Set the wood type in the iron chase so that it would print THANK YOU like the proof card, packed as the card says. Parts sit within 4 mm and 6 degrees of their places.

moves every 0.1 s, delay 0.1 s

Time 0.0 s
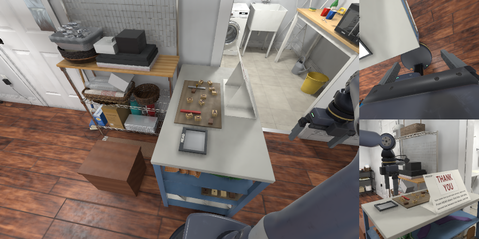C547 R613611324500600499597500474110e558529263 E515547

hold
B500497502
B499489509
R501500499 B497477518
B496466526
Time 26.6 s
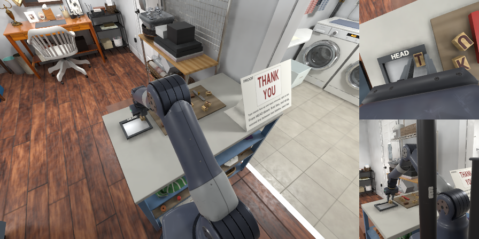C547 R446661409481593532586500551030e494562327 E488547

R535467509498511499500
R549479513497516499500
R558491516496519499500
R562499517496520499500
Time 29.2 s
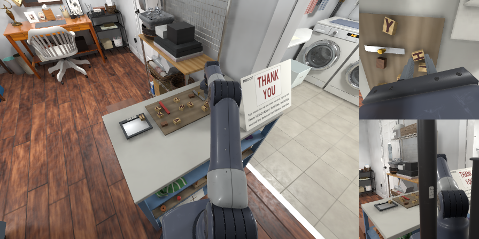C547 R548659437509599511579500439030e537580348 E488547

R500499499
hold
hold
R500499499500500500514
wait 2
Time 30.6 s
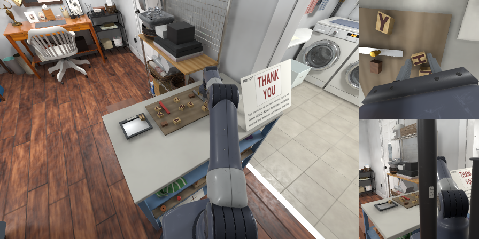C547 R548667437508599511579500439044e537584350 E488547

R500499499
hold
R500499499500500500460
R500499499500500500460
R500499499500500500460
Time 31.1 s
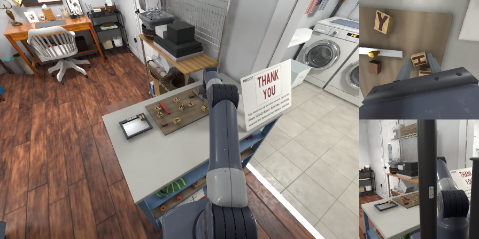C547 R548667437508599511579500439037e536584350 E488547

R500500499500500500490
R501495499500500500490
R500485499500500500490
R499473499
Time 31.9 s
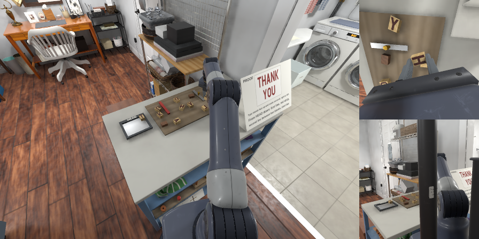C547 R542650436509599511578500438035e532574345 E488547

R440492480500506500500
R437497479500506501500
R437499479500506501500
R438499479499506501500
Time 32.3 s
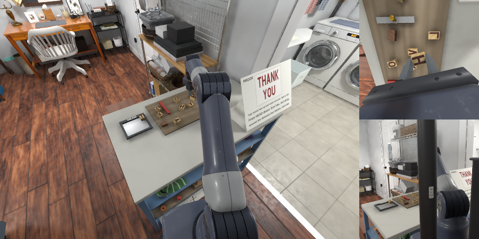C547 R516647428510599510572500431035e519566340 E488547

R437499479499506500500
R439499480500506500500
R438499480500506501500
R439499480500506501500
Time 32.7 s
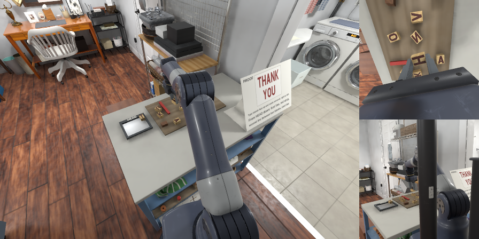C547 R489647419511599509566500424035e506566336 E488547

R440500480500506501500
R438500479500506500500
R437500479500506500500
R441504480500506501500
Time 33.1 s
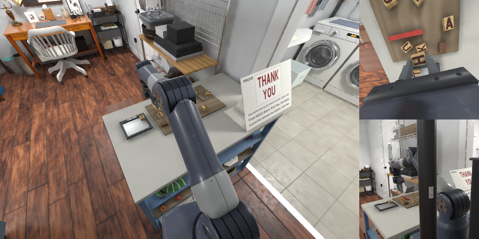C547 R461647411512599508558500419035e492571333 E488547

R449514483500505501500
R462524487500503500500
R479528493500502500500
R492523497500501501500
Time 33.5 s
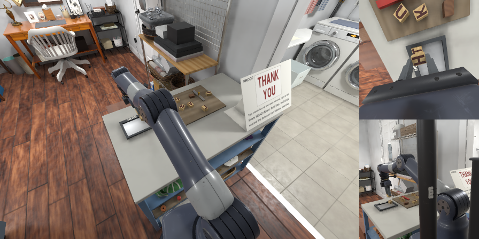C547 R441655405513599507553499415035e482581333 E488547

R499512499
hold
R501498499
hold
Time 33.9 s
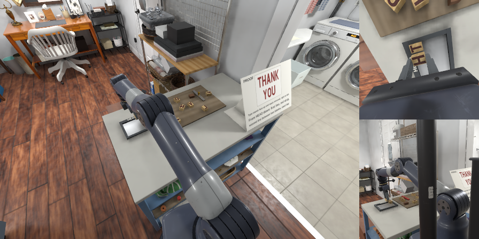C547 R440660405512599507552500415035e482582333 E488547

hold
hold
R502499499
hold
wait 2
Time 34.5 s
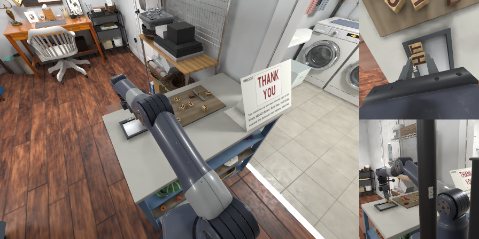C547 R440660405512599507552500415035e482582333 E488547

R502500500
R502503500
R501505500
R501505500
R501504499
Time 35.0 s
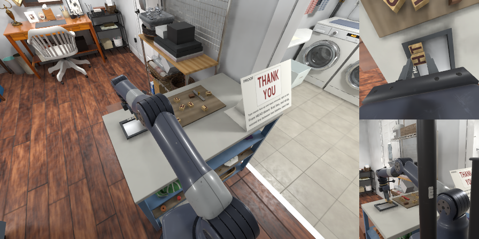C547 R440662405512599507552500415035e482583334 E488547

R501504499
R501505499
R501505500
R501505500
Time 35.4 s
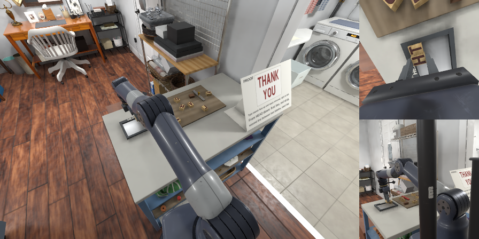C547 R440665405512599507552500415035e481584334 E488547

R501504499
R502503499
R502502501
R502502501
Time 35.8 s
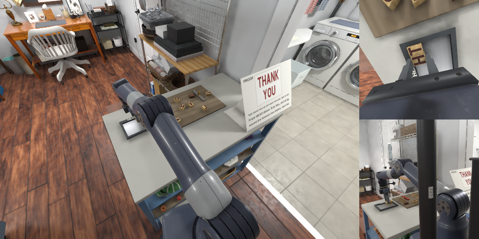C547 R441667405512599507552500415035e481585334 E488547

R502502501
R502501500
hold
hold
R502500500500500500510
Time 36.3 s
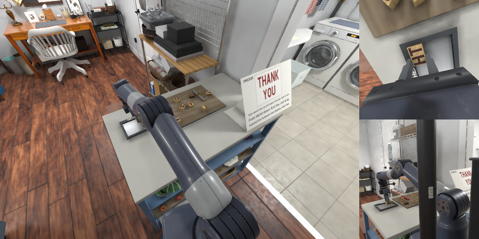C547 R441667405512599507552500415035e481586335 E488547

R502500500500500500509
hold
hold
R500498499
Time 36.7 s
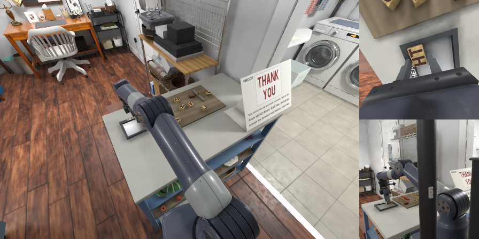C547 R441668405512599507552500415044e481586335 E488547

hold
R501495499
R503480499500501500500
R509467498500506501500
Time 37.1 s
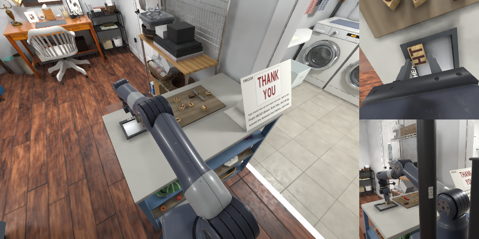C547 R441664405512599507552500414044e482584334 E488547

R528466496500520502500
R549473493499534503500
R560485492498542504500
R566494493499548505500
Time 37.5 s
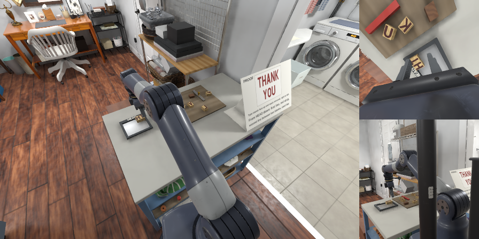C547 R459653403509600501509500400044e493568332 E488547

R566499493500548505500
R568500493501548504500
R564502494502545503500
R555506495502540503500
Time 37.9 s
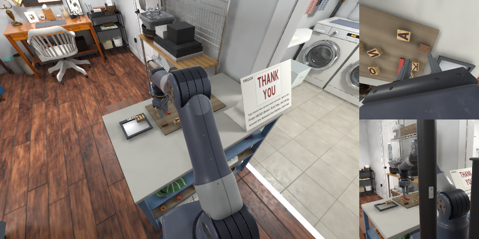C547 R487654400502600499442500419044e510556329 E488547

R539513496501529502500
R523517497501517501500
R510511499501507500500
hold
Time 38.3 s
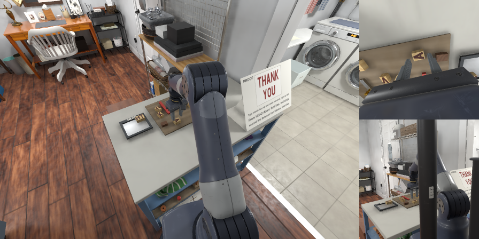C547 R498659399500600500420500440044e515554329 E488547

R501499499
hold
R500501500500500500500
R499508502500502500500
R499516504499503500500
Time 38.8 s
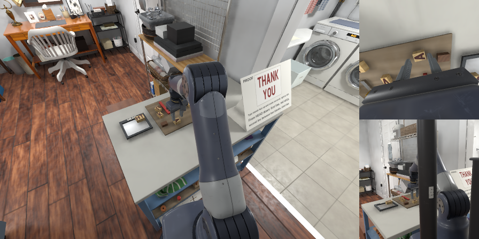C547 R498661400500600500419500441044e515555330 E488547

R500518503
R500516501500501500500
R500508499
hold
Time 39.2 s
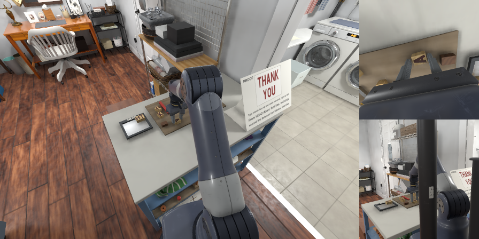C547 R498667400500600499418500443044e514559333 E488547

hold
R501499499500500500460
R501500499500500500460
R501500499500500500460
hold
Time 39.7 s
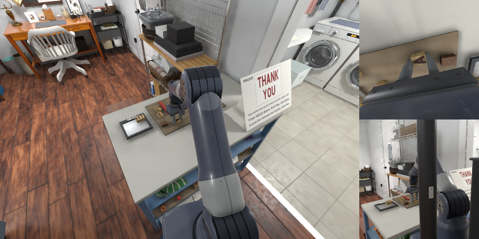C547 R498667400500600499418500443035e514559333 E488547

R501496499
R500482499
R496468499500497500500
R481462499500487500500
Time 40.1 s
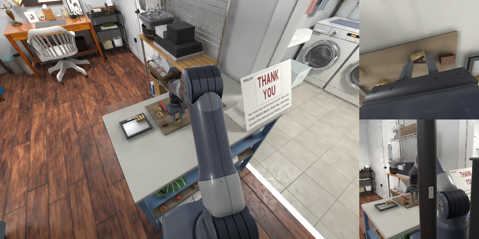C547 R498662400500600499418500442035e514556331 E488547

R464467499500475500500
R449480499500466500500
R440492499500459500500
R438498499500457500500
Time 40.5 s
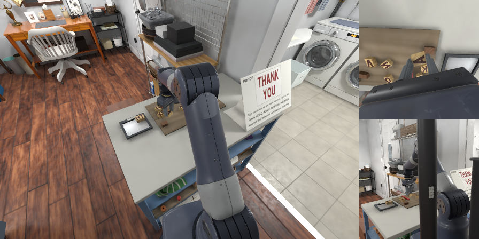C547 R480651401501600499449500414035e505558329 E488547

R437499500500457500500
R437499500501457500500
R439501499501458500500
R443506499500461501500
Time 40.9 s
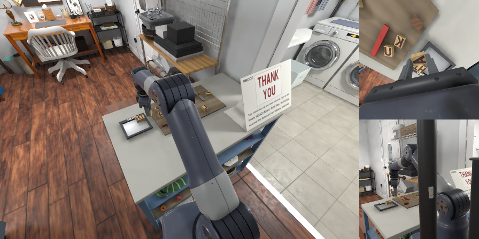C547 R453651401502600500511500401035e491569331 E488547

R453513499500467501500
R470520500500479501500
R485521500500489500500
R496513500
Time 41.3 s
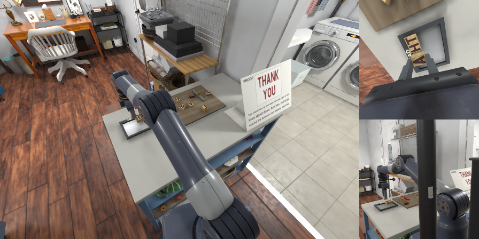C547 R435658401501600500550499414035e482582333 E488547

R500503499
R501498499501500501500
hold
hold
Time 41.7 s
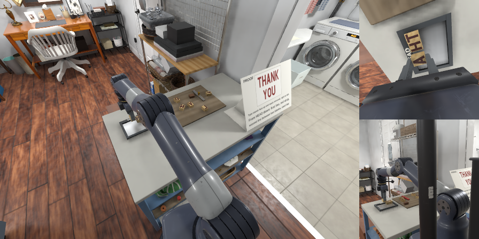C547 R434660401501600501553500415035e482582333 E488547

R502500499
R502502500
R502503500500501500500
R502504500
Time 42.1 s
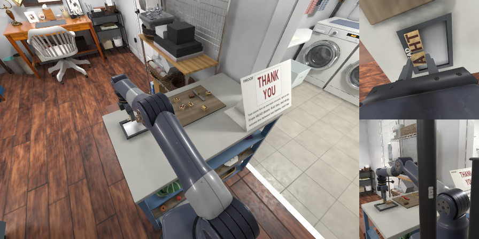C547 R434661401501600501552500415035e482582334 E488547

R502505499
R502505499
R501504500
R501504500
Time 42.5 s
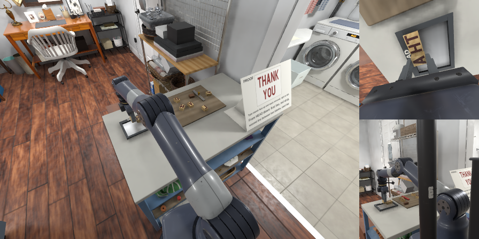C547 R435663401501600501552500414035e482583334 E488547

R501505499
R501505499
R501505499
R502503500
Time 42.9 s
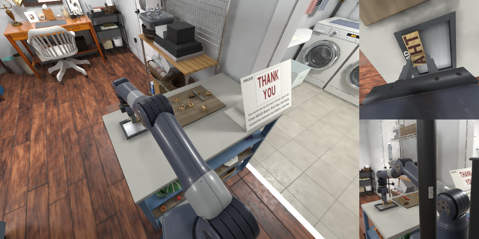C547 R435666401501600501552500414035e482584334 E488547

R502502501
R502502501
R502502500
hold
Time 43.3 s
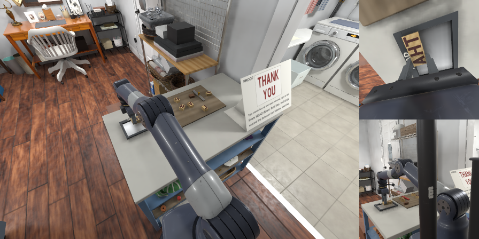C547 R435668402501600501552500414035e482585335 E488547

R502500500
hold
hold
R501499499
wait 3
R501499500500500500510
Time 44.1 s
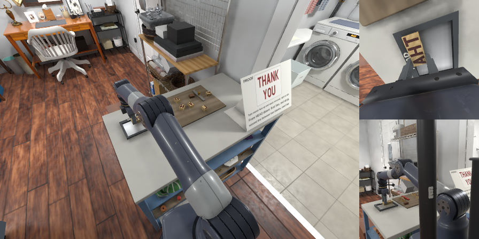C547 R435668402501600501552500414035e482585335 E488547

R502500500500500500509
hold
hold
hold
hold
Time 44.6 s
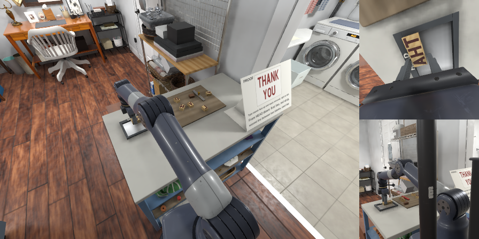C547 R435668402501600500552500414044e482585335 E488547

R501496499
R501484499
R504471500500501500500
R518466506500507500500
R534470512500513501500
